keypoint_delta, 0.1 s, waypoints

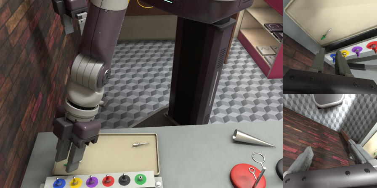R -192 346 677, 0 100 0, 64 0 -77, 94. L -168 482 332, -31 90 -31, 75 3 -66, 30. Camera 542, 0 65 76, 100 0 0

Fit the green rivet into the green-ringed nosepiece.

R500500500 L494498499512508513519512520
